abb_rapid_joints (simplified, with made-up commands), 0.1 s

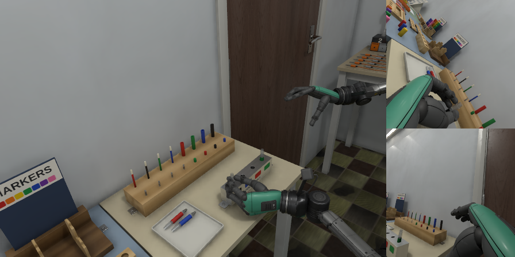R joints 29 69 -51 112 -151 -18 -119, 488 -127 141, 31 79 -53, 69 19 70, 96, tips 15 -12 123, 21 106 124, 4 106 125, -13 107 122, -28 104 102. L joints -11 21 -21 112 103 52 1, 494 239 73, 98 -21 -2, -21 -98 1, 9, tips 14 -34 125, 24 -58 126, 7 -58 125, -10 -41 63, -22 -40 57. Torso joints 271. Base. Camera 114 709 610, 64 -57 -51, -70 -70 -10
T_ROB_R: MoveAbsJ [29.4,69.2,-51.3,111.9,-150.7,-17.8,-119.5], v10, fine, tool0;
T_ROB_R: g_MoveTo 96.0;
T_ROB_R: Set_thumb [15.0,-12.1,123.1];
T_ROB_R: Set_index [21.1,105.7,124.2];
T_ROB_R: Set_middle [4.0,106.4,125.3];
T_ROB_R: Set_ring [-12.5,106.7,121.6];
T_ROB_R: Set_little [-28.1,104.4,102.2];
T_ROB_L: MoveAbsJ [-10.9,21.3,-21.0,112.2,103.3,51.6,0.8], v10, fine, tool0;
T_ROB_L: g_MoveTo 9.3;
T_ROB_L: Set_thumb [14.4,-33.6,124.8];
T_ROB_L: Set_index [23.7,-57.7,125.5];
T_ROB_L: Set_middle [6.6,-58.1,125.4];
T_ROB_L: Set_ring [-9.8,-40.9,63.2];
T_ROB_L: Set_little [-21.6,-39.5,57.3];
Set_torso [271.0];
Set_base [0.0,0.0,0.0];

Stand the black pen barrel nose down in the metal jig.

T_ROB_R: Set_thumb [14.9,-12.0,123.1];
T_ROB_R: Set_index [21.1,105.6,124.3];
T_ROB_R: Set_ring [-12.6,106.7,121.6];
T_ROB_L: MoveAbsJ [-10.9,21.3,-21.0,112.3,103.4,51.7,0.6], v10, fine, tool0;
T_ROB_L: g_MoveTo 11.3;
T_ROB_L: Set_thumb [14.5,-32.1,124.8];
T_ROB_L: Set_index [23.6,-58.5,125.4];
T_ROB_L: Set_middle [6.6,-59.6,125.4];
T_ROB_L: Set_ring [-9.8,-41.0,63.1];
T_ROB_L: Set_little [-21.4,-39.5,57.3];
Set_base [-0.1,0.0,0.0];
